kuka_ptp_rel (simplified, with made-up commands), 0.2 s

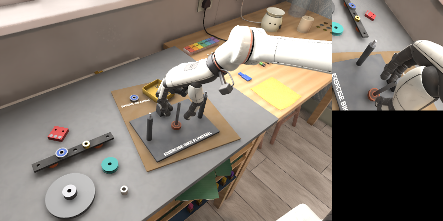R joints -7 -4 115 17 48 -64, 566 141 88, 0 0 -100, 76 65 0, 40, tips 21 36 176, 34 97 178, 9 97 178, -14 57 94, -30 55 85. Torso joints 291. Base. Camera 125 488 641, 59 -40 -70, -50 -86 7

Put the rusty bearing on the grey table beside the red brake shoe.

PTP_REL {A1 0.08, A2 1.78, A3 3.00, A4 4.61, A5 -4.74, A6 -2.88}
GRIP(39.9)
